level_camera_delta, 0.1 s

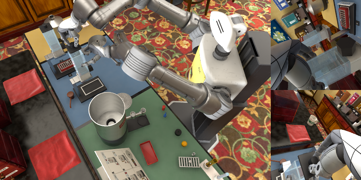R -305 658 673, -1 100 -3, -97 -1 23, 9, tips 16 33 134, 17 66 136, 7 49 68, -11 47 60. L -296 790 681, -82 20 -53, 54 -1 -84, 55, tips 13 -15 134, 24 -86 135, 6 -86 135, -11 -47 60. Base. Camera 1076, 0 85 53, 100 0 0

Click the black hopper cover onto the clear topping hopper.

R499507501499499500491t501518494i503482494m500500501r500499500 L500501500501500500485t506477497i500511499m500511498r500501500 B500500500
